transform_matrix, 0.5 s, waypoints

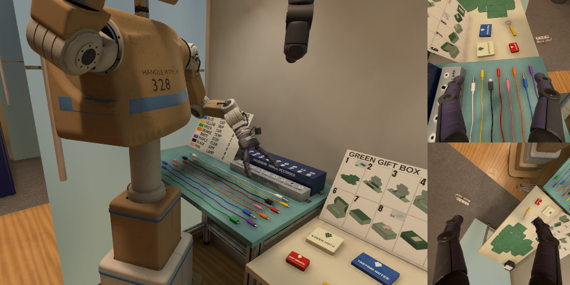R 417 -398 1372, 0 0 -100, 0 100 0, 126, tips 0 -74 146, 0 74 147. L 368 209 988, 58 -42 -70, -60 -80 -1, 126, tips 0 75 146, 0 -74 147. Base. Camera 413 -678 1352, -25 92 -29, 96 27 3
right matrix: -1.000 0.000 -0.002 0.417 0.000 1.000 0.002 -0.398 0.002 0.002 -1.000 1.372; gripper: 0.126; thumb: 0.000 -0.074 0.146; index: 0.000 0.074 0.147
left matrix: 0.554 -0.596 0.581 0.368 -0.421 -0.803 -0.423 0.209 0.719 -0.010 -0.695 0.988; gripper: 0.126; thumb: 0.000 0.075 0.146; index: 0.000 -0.074 0.147
base: 0.000 0.000 0.000

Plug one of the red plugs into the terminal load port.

right matrix: -1.000 0.000 -0.001 0.418 0.000 1.000 0.001 -0.398 0.001 0.001 -1.000 1.372
left matrix: 0.581 -0.571 0.580 0.366 -0.404 -0.821 -0.403 0.215 0.706 0.000 -0.708 0.985
